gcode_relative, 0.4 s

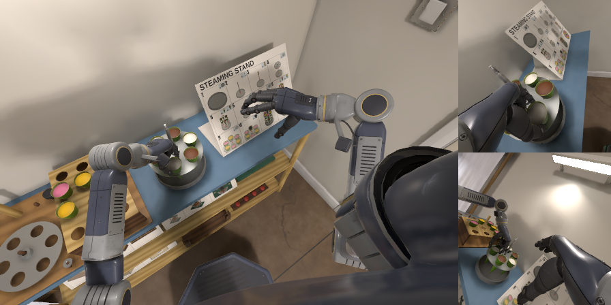R 410 -231 313, 35 45 -82, 50 65 57, 96, tips 15 -12 123, 21 106 124, 4 106 125, -13 107 122, -28 104 102. L 483 28 133, -10 -17 -98, -85 53 0, 29, tips 15 -15 125, 15 -76 126, 6 -43 69, -10 -41 60, -22 -40 56. Base. Camera 98 -25 734, 51 -19 -84, -34 -94 0

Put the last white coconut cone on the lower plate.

T2 G91 G1 X0.2 Y1.7 Z10.2 A0.0 B0.0 C0.0 S41.9
T2 M100 (thumb) -0.3 8.5 0.1
T2 M100 (index) -0.1 -10.1 0.1
T2 M100 (middle) 0.0 0.0 2.1
T2 M100 (ring) 0.2 0.2 1.8
T2 M100 (little) -0.3 0.0 1.5
